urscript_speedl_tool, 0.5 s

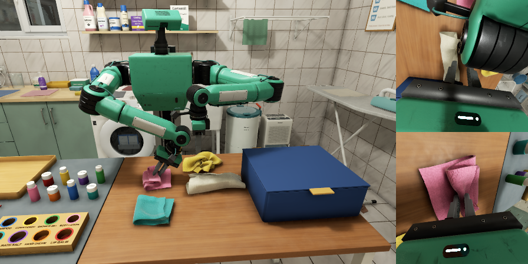R -180 557 862, -54 84 -3, -82 -54 -19, 11. L -1 417 844, 0 100 2, -7 -2 100, 24. Base. Camera 1391, 0 39 92, 100 0 0

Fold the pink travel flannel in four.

speedl(in_tool([0.000, 0.001, -0.010, 0.19, 0.02, 0.00]), a=5) # right
rq_move(196) # right
speedl(in_tool([0.000, 0.000, 0.000, 0.00, 0.00, 0.00]), a=5) # left
rq_move(199) # left
set_base([0.000, 0.000, 0.000])
